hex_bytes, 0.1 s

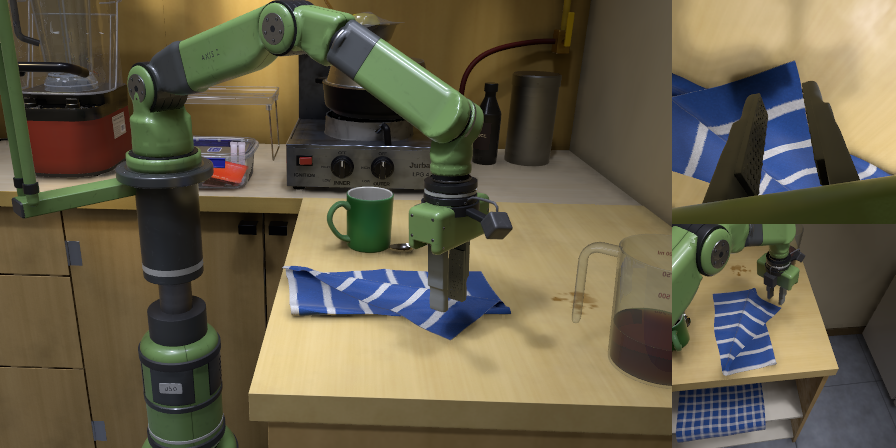R 149 373 716, 5 100 -5, -70 0 -72, 30. Camera 1234, 0 35 94, 100 -1 0

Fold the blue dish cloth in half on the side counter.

8078178848037FB7CBB5D
